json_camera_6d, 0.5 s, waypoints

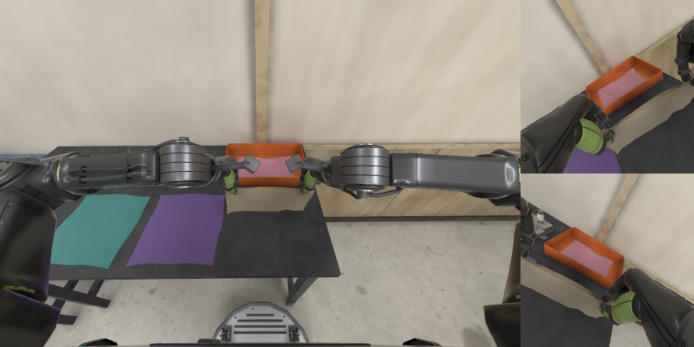R 118 41 482, -15 66 74, 2 -74 67, 0, tips 15 39 124, 16 54 125, 7 44 67, -10 41 60, -22 40 55. L -70 40 483, 15 67 73, -5 74 -67, 0, tips 15 -37 122, 17 -54 123, 6 -45 63, -10 -43 56, -22 -42 51. Base. Head 0 46. Camera 1393, 0 -69 -72
{"right": {"position": [0.118, 0.041, 0.482], "rotation": [-0.988, -0.118, -0.101, 0.021, -0.744, 0.668], "gripper": 0.000, "thumb": [0.015, 0.039, 0.124], "index": [0.016, 0.054, 0.125], "middle": [0.007, 0.044, 0.067], "ring": [-0.010, 0.041, 0.060], "little": [-0.022, 0.040, 0.055]}, "left": {"position": [-0.070, 0.040, 0.483], "rotation": [0.987, -0.068, -0.145, -0.048, 0.741, -0.670], "gripper": 0.000, "thumb": [0.015, -0.037, 0.122], "index": [0.017, -0.054, 0.123], "middle": [0.006, -0.045, 0.063], "ring": [-0.010, -0.043, 0.056], "little": [-0.022, -0.042, 0.051]}, "base": [0.000, 0.000, 0.000], "head": [-0.001, 0.801]}

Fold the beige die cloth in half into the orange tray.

{"right": {"position": [0.112, -0.002, 0.472], "rotation": [-0.988, -0.095, -0.124, -0.006, -0.769, 0.639], "gripper": 0.000, "thumb": [0.015, 0.041, 0.123], "index": [0.016, 0.053, 0.124], "middle": [0.007, 0.044, 0.067], "ring": [-0.010, 0.042, 0.060], "little": [-0.021, 0.040, 0.054]}, "left": {"position": [-0.074, -0.002, 0.470], "rotation": [0.988, -0.083, -0.129, -0.019, 0.769, -0.639], "gripper": 0.000, "thumb": [0.015, -0.040, 0.121], "index": [0.018, -0.051, 0.122], "middle": [0.006, -0.045, 0.063], "ring": [-0.010, -0.042, 0.056], "little": [-0.021, -0.041, 0.051]}, "base": [0.000, 0.000, 0.000], "head": [-0.001, 0.801]}
